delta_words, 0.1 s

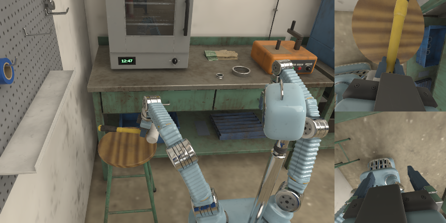R 571 731 1178, 0 100 0, 99 0 12, 94. L -89 852 1077, -20 95 24, 12 -22 97, 23. Camera 1571, 2 55 83, 100 -4 0

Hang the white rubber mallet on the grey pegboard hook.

R right 0 tipaway 0 L right 1 up 47 near 16 tipaway 15 cw 3 close 23
